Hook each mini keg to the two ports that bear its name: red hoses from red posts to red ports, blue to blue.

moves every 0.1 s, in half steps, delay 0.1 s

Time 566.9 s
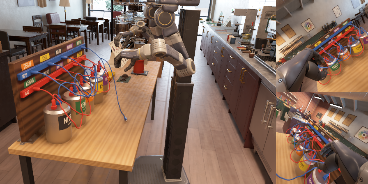C522 R470583676467588466426453451026t515526624i521567625m504567625r487568621l473570609e553590669 L483583541461588526582546467027t515474624i521433625m504432625r488432622l472430610e570587567

B507530509
B506523507
B504517505
B502510502
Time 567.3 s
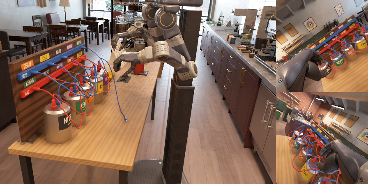C522 R467583662467588466427453450026t515526624i521567625m504567625r487568621l473570609e550590655 L484583528460588525583547469027t515474624i521433625m504432625r488432622l472430610e570587553

hold
hold
hold
hold
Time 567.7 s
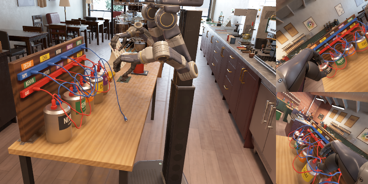C522 R467583660467588465427453450026t515526624i521567625m504567625r487568621l473570609e550590652 L484583525460588525583546469027t515474624i521433625m504432625r488432622l472430610e570587551

hold
hold
B498500500
B490498500
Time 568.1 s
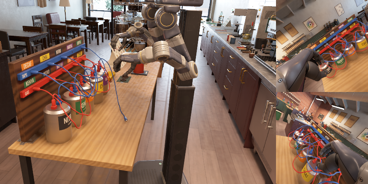C522 R467583660467588465427453450026t515526624i521567625m504567625r487568621l473570609e550590652 L484583526460588525583546469027t515474624i521433625m504432625r488432622l472430610e570587551

B480495500
B476495500
B484497500
hold
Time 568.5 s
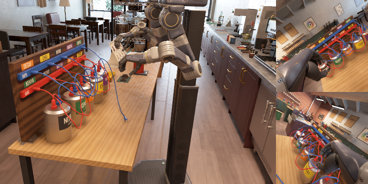C522 R475583663467588465427453450026t515526624i521567625m504567625r487568621l473570609e557590655 L492583529460588525583546469027t515474624i521433625m504432625r488432622l472430610e577586554

hold
hold
hold
hold
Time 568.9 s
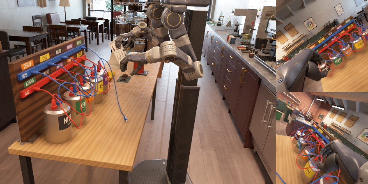C522 R475583663467588465427453450026t515526624i521567625m504567625r487568621l473570609e558590655 L492583528460588525583546469027t515474624i521433625m504432625r488432622l472430610e577587554

hold
hold
hold
hold
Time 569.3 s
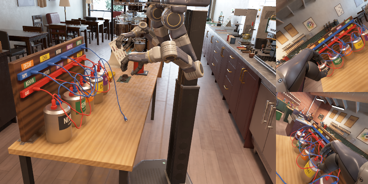C522 R475583663467588465427453450026t515526624i521567625m504567625r487568621l473570609e558590655 L493583529460588525583547469027t515474624i521433625m504432625r488432622l472430610e578587554

R495522472502500476500i500499500m500498500r500499500l500498500
R499544446504500455500t500503500m500499500r500497500
R504554435505498449500t501514497i500493499m501496499l500498500
R508558433507498449500t500503500i500499500m500499500
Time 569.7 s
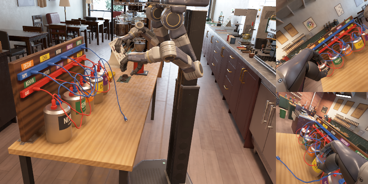C522 R475588657483593466421467449025t515527624i521567625m504566625r487567621l473568609e559589658 L492583528460588525583546469027t515474624i521433625m504432625r488432622l472430610e578587554

R507562427512496453500t501512497i500493499m500495499
R509568419516494460500t499494502i500502501m500501501
R510574413518494472500
R512578411519496484500
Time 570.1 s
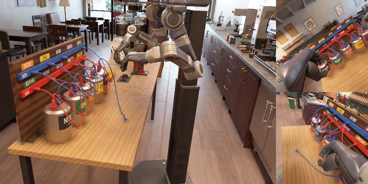C522 R478605638521595477417505444014t515534623i521563625m504564625r487565621l473568609e556590665 L492583529460588525583546469027t515474624i521433625m504432625r488432622l472430610e578587554

R514578410518498494500
R516576412514502505500
R517572418511510511500
R515568424505514512500
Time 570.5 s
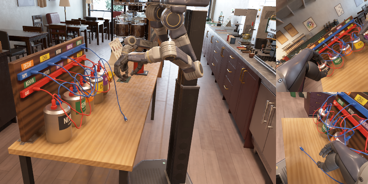C522 R482622619525596489417515446021t515529625i521565626m504565626r487565621l473568609e556588674 L492583528460588525583546469027t515474624i521433625m504432625r488432622l472430610e578587554

R512562429501516512500
R510558433501520512500
R508556437501520510500
R508556439499518508500
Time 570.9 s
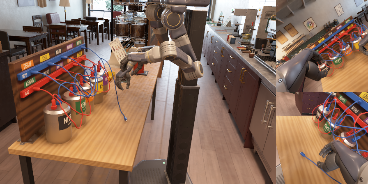C522 R484636603515598489410509457021t515529625i521565626m504565626r487565621l473568609e555587676 L492583528460588525583546469027t515474624i521433625m504432625r488432622l472430610e578587554

R509556441499518508500e470514485
R507558445501516508500
R507562449501514510500
R506568457501512510500
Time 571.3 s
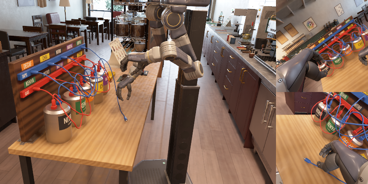C522 R485647591509599488406504467021t515529625i521565626m504565626r487565621l473568609e548591672 L492583528460588525583546469027t515474624i521433625m504432625r488432622l472430610e578587554

R506574473501508512500
R503572492501504514500
R502554502501502510500
R502532502501500506500
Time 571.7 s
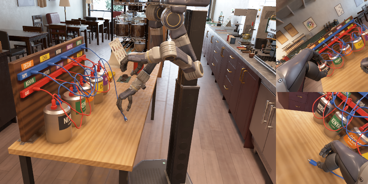C522 R486664584499599489404496473021t515529625i521565626m504565626r487565621l473568609e542593668 L492583528460588525583546469027t515474624i521433625m504432625r488432622l472430610e578587554

R502516502
hold
hold
hold
R502524502500502502500
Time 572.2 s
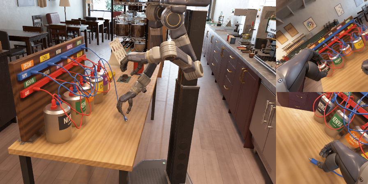C522 R486668584496599490404494473021t515529625i521565626m504565626r487565621l473568609e541594667 L492583528460588525583546469027t515474624i521433625m504432625r488432622l472430610e578587554

R504548504
R504544504
R502528502
R502518500
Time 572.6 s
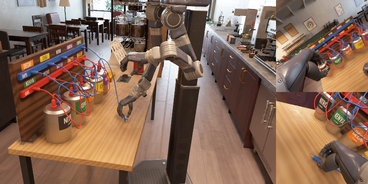C522 R486675585495599490404493474021t515529625i521565626m504565626r487565621l473568609e538594665 L492583528460588525583546469027t515474624i521433625m504432625r488432622l472430610e578587554

R502514502
hold
R500506504500502500500t501500500
R500506502t501506500i500494500m500494500r500496500l500495500
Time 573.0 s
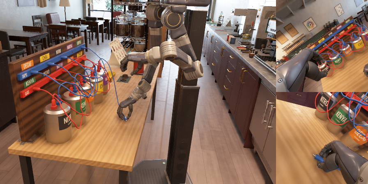C522 R487678585495599489404493473021t514529624i521565626m504565626r487565621l473568609e537594664 L492583528460588525583546469027t515474624i521433625m504432625r488432622l472430610e578586554

Rt501505500
Rt501506500i500494500m500494500r500496500l500495500
Rt501501499i500498499m500496499r500495500l500495500
Rt502512497i500493498m500496498r500492500l500493500
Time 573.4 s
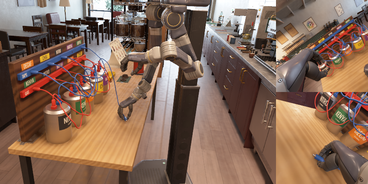C522 R487678584495599489404493474015t514531625i521561626m504560626r487561621l472563609e537594664 L492583528460588525583546469027t515474624i521433625m504432625r488432622l472430610e578586554

Rt503523492i500488496m500494497r500494500
Rt504532487i499484494m500493496
Ri499484493m501492496r500498500
Ri499483493
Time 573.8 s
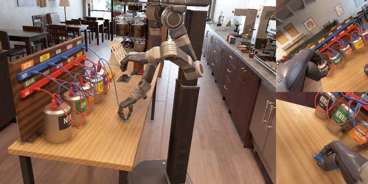C522 R487678585496599489404493474012t514533624i521560626m504559625r487555622l472556609e537594664 L492583528460588525583546469027t515474624i521433625m504432625r488432622l472430610e578587554

hold
Rm500491496l500499500
hold
hold
R498488502
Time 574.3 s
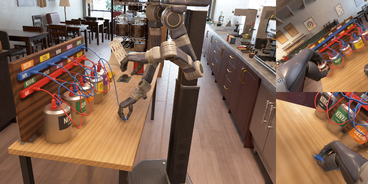C522 R487678585495599489404493474011t515533624i522560626m504559625r487555622l472555609e537594664 L492583528460588525583546469027t515474624i521433625m504432625r488432622l472430610e578587554

R498468504
R497448514
R495436529498502500500
R495426539494508505500
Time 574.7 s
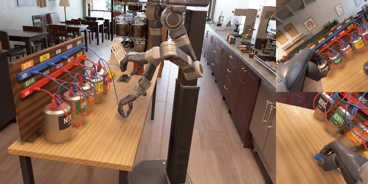C522 R486672586495599490404493474011t514533624i522560626m504559625r487555622l472555609e541594667 L492583528460588525583546469027t515474624i521433625m504432625r488432622l472430610e578587554

R496418541491516507500
R498414542487522509500
R498412544481524514500e550470542
R496416545477524514500
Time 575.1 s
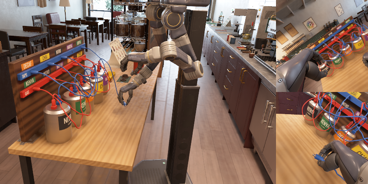C522 R485656593491598485402488483011t514533624i522560626m504559625r487555622l472555609e553589674 L492583528460588525583546469027t515474624i521433625m504432625r488432622l472430610e578587554

R496420545473522511500
R494424545471518509500
R492426543468516507500
R494426543466512501500
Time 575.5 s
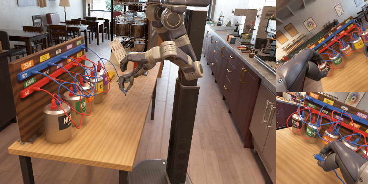C522 R483635604477592467403478505011t514533624i522560626m504559625r487555622l472555609e564580683 L492583528460588525583546469027t515474624i521433625m504432625r488432622l472430610e578587554

R494424543466508497500e532448543
R496422543465506495500e521446550
R496422543467504491500
R496420541471504489500
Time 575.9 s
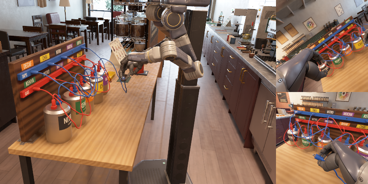C522 R482618612475580446403482518011t514533624i522560626m504559625r487555622l472555609e572568693 L492583528460588525583547469027t515474624i521433625m504432625r488432622l472430610e578587554

R492422539475506488500
R472432541479516492500e484466542
R452442543481526494500
R439454540485530493500
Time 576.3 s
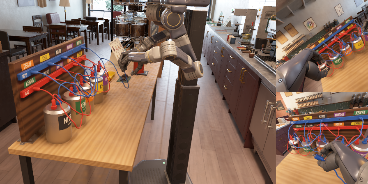C522 R479600621477570432404495527011t514533624i522560626m504559625r487555622l472555609e569557705 L492583529460588525583547469027t515474624i521433625m504432625r488432622l472430610e578587554

R435466536491534495500
R437472532493536495500
R438474530495536492500e464572459
R440476528497536492500e453578448
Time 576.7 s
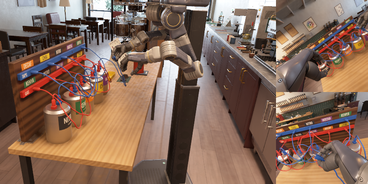C522 R464592630463565434414503550011t514533624i522560626m504559625r487555622l472555609e564566702 L492583529460588525583546469027t515474624i521433625m504432625r488432622l472430610e578587554

R444476527497536492500e450580432
R448478525497536492500e442580417
R450478523499534490500
R450480523501534490500
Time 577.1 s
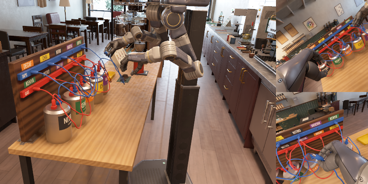C522 R451586636451566443431509572011t514533624i522560626m504559625r487555622l472555609e553583688 L492583529460588525583546469027t515474624i521433625m504432625r488432622l472430610e578587554

R452480522501536490500
R452482520501536490500
R453482518501534490500
R456482520501534490500
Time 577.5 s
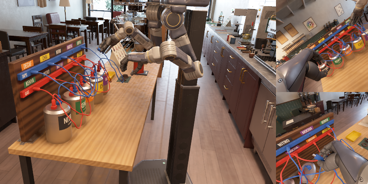C522 R439582642443571458453514587011t514533624i522560626m504559625r487555622l472555609e536595660 L492583528460588525583546469027t515474624i521433625m504432625r488432622l472430610e578587554

R456484520501534490500
R453484518501534488500
R453486518503534486500
R451492518503532486500
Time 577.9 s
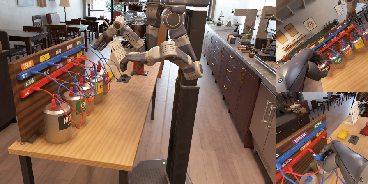C522 R429579646441576474479517596011t514533624i522560626m504559625r487555622l472555609e519593635 L492583528460588525583546469027t515474624i521433625m504432625r488432622l472430610e578587554

R449500519502528482500
R449510519504526478500
R447518517504522476500
R449538515499516472500
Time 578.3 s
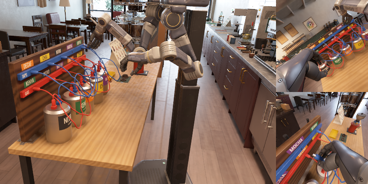C522 R419579650447584487501516599011t514533624i522560626m504559625r487555622l472555609e502583622 L492583528460588525583546469027t515474624i521433625m504432625r488432622l472430610e578587554

R455554514497510472500
R467550511496506480500
R480534506497502488500
R492516503497500494500
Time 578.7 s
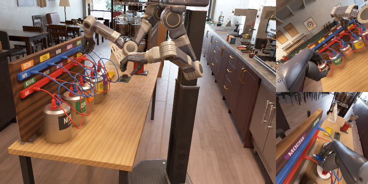C522 R408589653465593492515514598011t514533624i522560626m504559625r487555622l472555609e490575620 L492583528460588525583546469027t515474624i521433625m504432625r488432622l472430610e578587554

hold
R504498500500500500500
hold
hold
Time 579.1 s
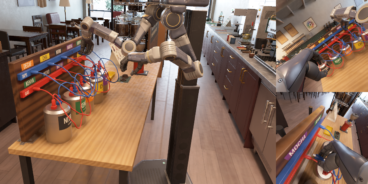C522 R407592654469595491516515598011t514533624i522560626m504559625r487555622l472555609e488574620 L492583528460588525583546469027t515474624i521433625m504432625r488432622l472430610e578587554

R500500502
hold
hold
hold
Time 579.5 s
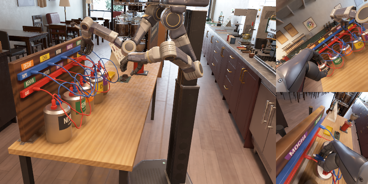C522 R406592654469595491516515598011t514533624i522560626m504559625r487555622l472555609e488574620 L492583528460588525583546469027t515474624i521433625m504432625r488432622l472430610e578587554

hold
R490494505499500488500
R475490508496498474500
R469490509495498470500
R471490511496500474500
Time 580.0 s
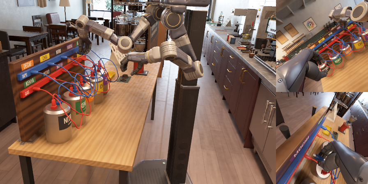C522 R403591654481598489518514597011t514533624i522560626m504559625r487555622l472555609e482569621 L492583528460588525583546469027t515474624i521433625m504432625r488432622l472430610e578587554

R477492508497500484500
R484494505
R492498503
R494498503
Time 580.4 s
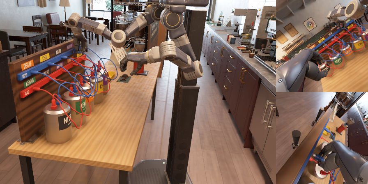C522 R398590656491599487519514597011t514533624i522560626m504559625r487555622l472555609e472560624 L491583528460588525583546469027t515474624i521433625m504432625r488432622l472430610e578587554

R492498503
R490500503
R490500503500502500500
R492498503500504500500
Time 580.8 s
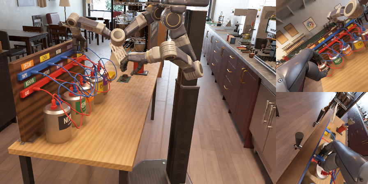C522 R396591656491599487519514597011t514533624i522560626m504559625r487555622l472555609e471558625 L492583528460588525583546469027t515474624i521433625m504432625r488432622l472430610e578587554

R492498503500504502500
R494498503
hold
hold
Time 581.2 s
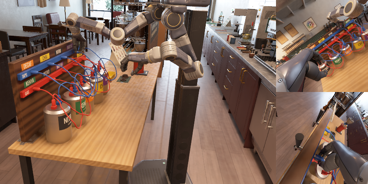C522 R396590656491599488522514597011t513533624i522560626m504560625r487556622l472555609e470557625 L492583528460588525583546469027t515474624i521433625m504432625r488432622l472430610e578587554

Rt506535484i498480492m501489495r501497499
R492498503t508545473i497473487m501485493
R484498503500506500500t509547472i497472487
R472498505500514500500i497471486m501484492r500496499l500499500
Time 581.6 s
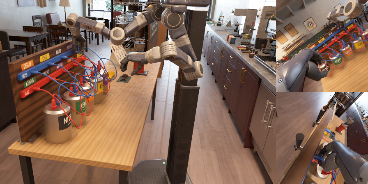C522 R396591656491599488522514596010t513535624i522560626m504560626r487556623l472555609e469557625 L492583528460588525583547469027t515474624i521433625m504432625r488432622l472430610e578587554

R466498505498516500500t509546472m501483492r501490496
R462496505498514502500
R464496505500508504500t512546471i498470485m502481491r502488495l500499500
hold
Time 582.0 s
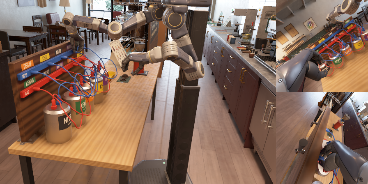C522 R393590656492599488533514593010t510536623i521560626m501561627r486557623l472554609e464549629 L493583528459588525583547469027t515474624i521433625m504432625r488432622l472430610e578587554

hold
hold
hold
R482500504500500504500
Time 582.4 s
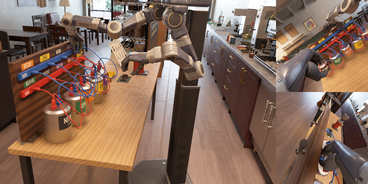C522 R393590656493599488534514593010t509536623i521560626m501562627r485557623l472553609e463548630 L493583528460588525583547469027t515474624i521433625m504432625r488432622l472430610e578587554

R490500503500500502500
R498500500
R502500500500500500500t512546473i499471486m504483492
R502500500t509536482i499478490m503486493r502494497l499503500
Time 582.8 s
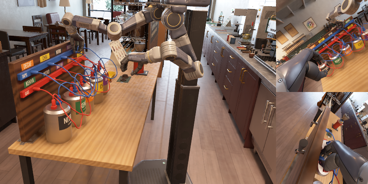C522 R393590656493599488534513593010t510536623i521560626m501561627r486557623l472553609e464550629 L492583528460588525583546469027t515474624i521433625m504432625r488432622l472430610e578587554

R502500500t506511496i500494497m502497497r502504498l499509500
Rt505493500i500506499m501505498r501511499l500512500
Rt504490501i499507499m501506499r501509498l500510500
Rt504490501i499507499m501505499r501507499l500509500
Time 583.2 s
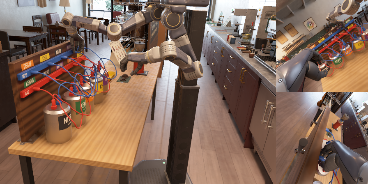C522 R393590656493599488534514593016t513533623i521563625m503565625r487564622l472563609e465551628 L492583528460588525583546469027t515474624i521433625m504432625r488432622l472430610e578587554

Rt501494501i500504500m501503500r501502500l501505500
Rt500499500i500501500m500501500l501503500
R506494501i500499501m500499501e503496494
R512474503500498502500e505496486
